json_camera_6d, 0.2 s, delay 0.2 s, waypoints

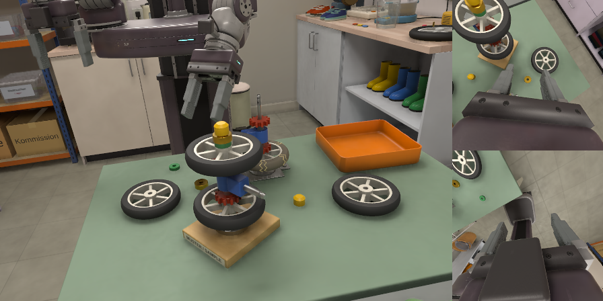R -354 -197 755, 9 89 45, -99 2 16, 94. L -46 -72 658, -26 95 -15, -86 -16 48, 56. Camera 394, -9 -89 -45
{"right": {"position": [-0.354, -0.197, 0.755], "rotation": [-0.130, 0.460, -0.879, -0.988, 0.018, 0.156], "gripper": 0.094}, "left": {"position": [-0.046, -0.072, 0.658], "rotation": [-0.432, -0.254, -0.866, -0.864, -0.159, 0.478], "gripper": 0.056}}

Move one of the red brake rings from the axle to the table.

{"right": {"position": [-0.354, -0.197, 0.755], "rotation": [-0.130, 0.458, -0.880, -0.988, 0.017, 0.155], "gripper": 0.094}, "left": {"position": [0.035, -0.114, 0.674], "rotation": [-0.359, -0.242, -0.901, -0.913, -0.107, 0.393], "gripper": 0.056}}
